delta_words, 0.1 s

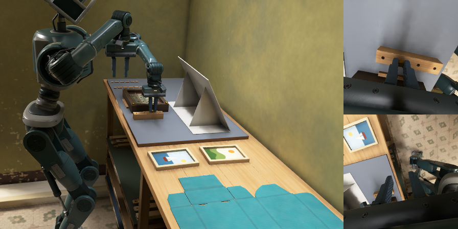R -170 403 1344, -1 100 1, -96 0 -28, 35. L -41 663 1646, 0 100 0, -95 0 -31, 13. Base. Camera 1590, 3 38 92, 100 -8 0

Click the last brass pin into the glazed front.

R right 0 L up 24 close 13 B500500500
